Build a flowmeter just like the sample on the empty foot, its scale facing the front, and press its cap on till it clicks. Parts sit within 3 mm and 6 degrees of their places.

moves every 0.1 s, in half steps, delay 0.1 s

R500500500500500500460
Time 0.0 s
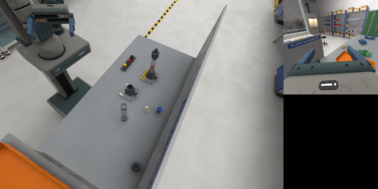C559 R434582352524507403403496476110e347545445

R511514499503498503460
R531534497509494505460
R554556495515490507475
R568574494518488510500
R576584496519486511500
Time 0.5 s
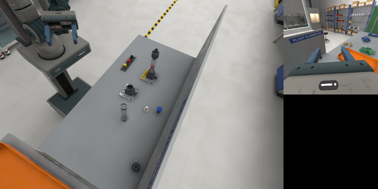C559 R444593351529517406405494469045e357543439

R579588496521486512500
R578588498521486512500
R578586498522486511500
R578586498524486512500
R576586496524484512500
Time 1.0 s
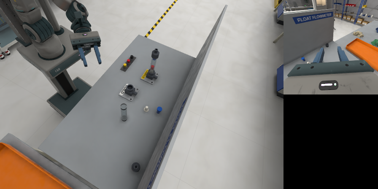C559 R466617350538539416411491456045e379543427

R576586496522484511500
R576586496521486512500
R578586498521486512500
R577586499522484511500
R577586499522484511500
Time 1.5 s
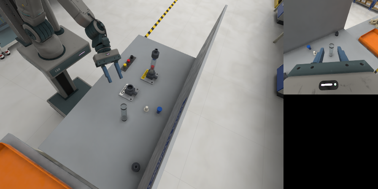C559 R487641350542560432419491442045e401549415

R575586498522486511500
R577584499522486511500
R575584501522484511500
R574584499521484512500
R575584498521486512500
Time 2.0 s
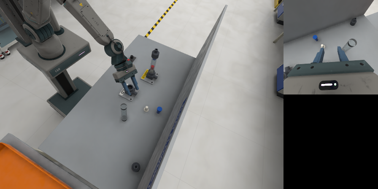C559 R508665350542577451428495430045e420563401

R568580497521488510500
R556574495518488507500
R541566492512492505500
R525556492
R512538495500498500500
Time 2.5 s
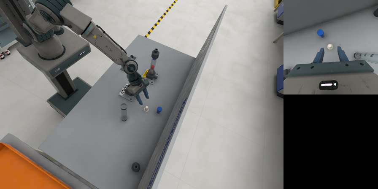C559 R522684348540585465434500425045e430581385

R504514498
hold
hold
R500502500
R505514497
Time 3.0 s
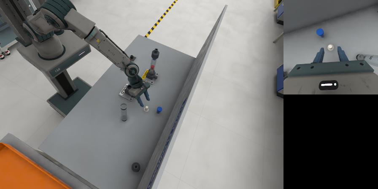C559 R522686348540585465435500424045e431583385

R512526492
R513534490
R512534492
R511530491
R508526494
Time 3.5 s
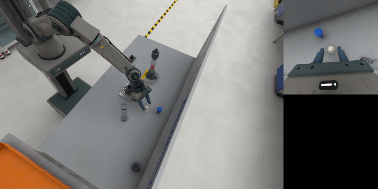C559 R526694346540585465435500424045e436590383

R505514497
hold
hold
hold
R500500500500500500460
R500500500500500500460
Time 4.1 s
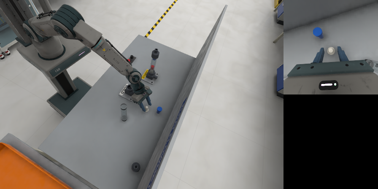C559 R526696345540585465435500424044e437591383

R500500500500500500469
hold
hold
hold
R499472502
R493444505500502500500
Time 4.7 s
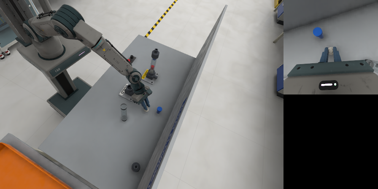C559 R526694345540585465435500424016e436590383

R479426522500508500500
R464422540500514500500
R448426558500518500500
R438438568499522502500
R434452572499524502500
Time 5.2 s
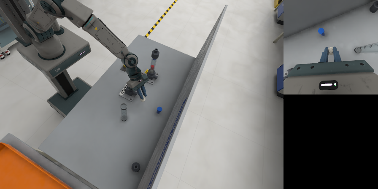C559 R515675357536584460425500434016e427571396

R433466577502526501500
R429488578502518501500e469456555
R430512577e477466549
R445528566e491480539
R460532550
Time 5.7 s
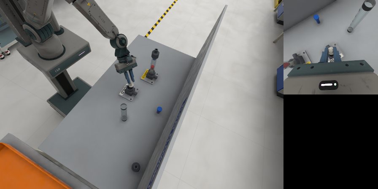C559 R498674377531584456418500443016e420560411

R478522526
hold
R497502500500502500500
R500500500
hold
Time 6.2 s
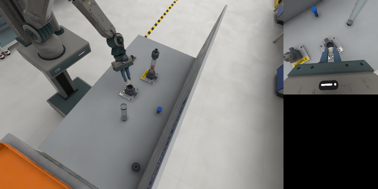C559 R495676380530584456417500444016e421560413

hold
hold
R510504488
R521510476
R521512476
R514512483
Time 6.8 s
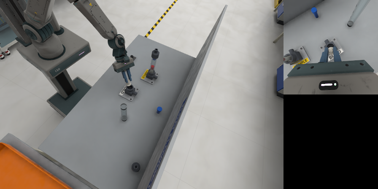C559 R498678377530585456417500444016e424562410

R506512492
R503514497
R502518501
R502520501
R500524500
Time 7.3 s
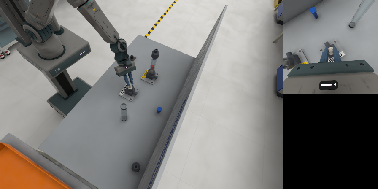C559 R499682376530584456417500444016e427565410

R500524500
R499516502
hold
hold
R500504500502500501520
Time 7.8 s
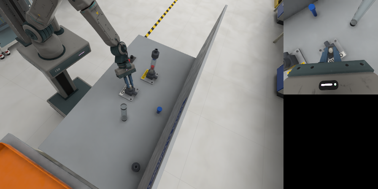C559 R499686376531584455417500444016e429566411

hold
hold
hold
hold
hold
R486498522500500500510
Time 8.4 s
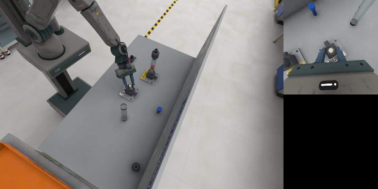C559 R499686376530585456417500444036e429567410

R472498549
R465496575500496500500
R465494594500494503500
R476492606502486504500
R488490610505478504500
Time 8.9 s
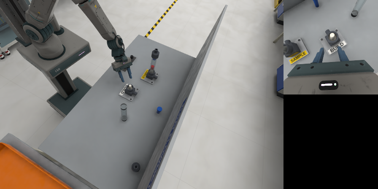C559 R492685394531585457419500441046e425561420

R495488611505476504500
R495488611505478504500
R495488614505478504500
R497488612505478504500
R499494604503478505500
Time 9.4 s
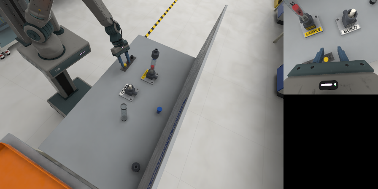C559 R490682424536587468434500425046e421558429

R501506592503480505500
R505526559505486504500
R508538525
R507528504
hold
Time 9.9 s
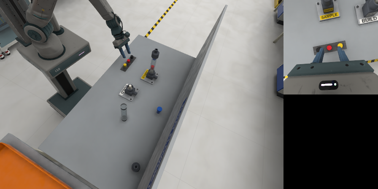C559 R491687441537589474444500417046e427562432

R500500500
hold
R500502500
R504514501
R507526501
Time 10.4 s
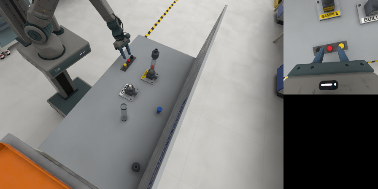C559 R492688441537589475444500417046e428562433

R510534501
R508536499
R507532498
R507524495
R503514497
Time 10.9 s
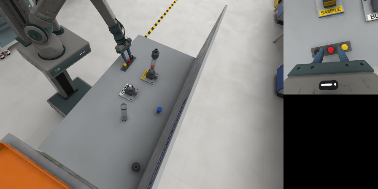C559 R494696441537589475444500417046e434568434

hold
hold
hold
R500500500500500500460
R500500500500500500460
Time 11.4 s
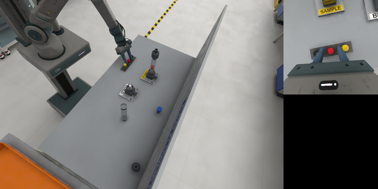C559 R494698441537589475444500417035e435569434

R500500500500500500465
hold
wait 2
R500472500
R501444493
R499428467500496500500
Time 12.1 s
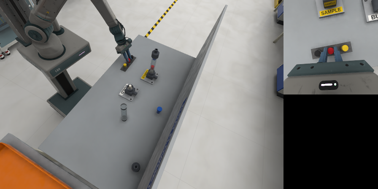C559 R494692440537589475444500417021e431565433

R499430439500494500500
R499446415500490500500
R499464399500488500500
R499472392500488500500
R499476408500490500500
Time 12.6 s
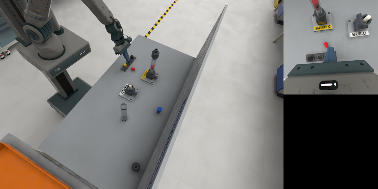C559 R494678417539589478452500412000e418557420

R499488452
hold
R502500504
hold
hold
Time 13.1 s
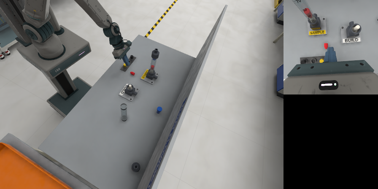C559 R494677411540589479454500411000e416556417

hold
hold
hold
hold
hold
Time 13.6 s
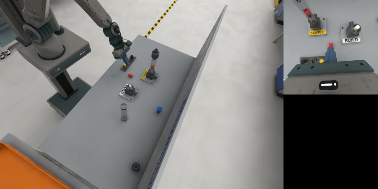C559 R494677411540589479454500411000e416556417

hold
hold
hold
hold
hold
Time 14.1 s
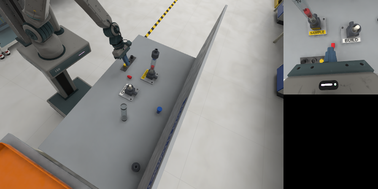C559 R494677411540589479454500411000e416556417

hold
hold
R501506496505500507540
R502514494510502516540
R505522491513504524540
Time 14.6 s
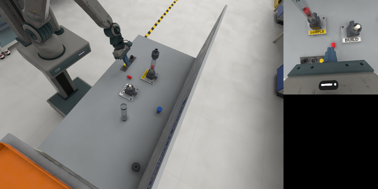C559 R494678411535592482453500412030e417558413

R506526492517504530522
R506526492520504532500
R505524491521504531500
R504524493521504531500
R505524494520502532500
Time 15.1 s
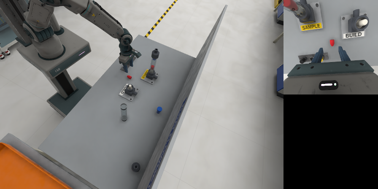C559 R496685409506600498449501414052e426571394

R506524492520502532500
R505524491518504531500
R505522491518504531500
R506522492517504530500
R505518494515504526500
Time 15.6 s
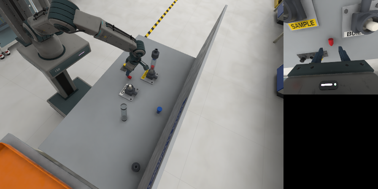C559 R497691406477596515447500416052e437590384

R503512497511502517500
R500506497505502510500
hold
R500500500500500500500
R500500500
hold
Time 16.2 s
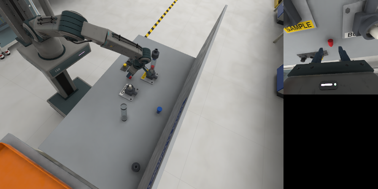C559 R498693406469593521445500416052e440596383

hold
R497518500
R493534502
R495536503
R497530503
R499528502
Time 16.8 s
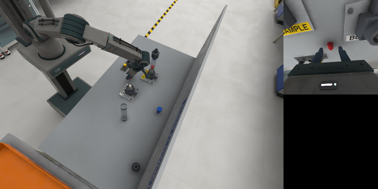C559 R497700406469593521445500416052e441599383

R498526499
R500516500
hold
hold
hold
R498500499500500500460
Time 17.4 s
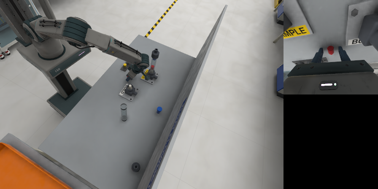C559 R497703406469593520445500416052e442601382

R500498500500500500460
R500498500500500500460
R500500500500500500479
hold
hold
hold
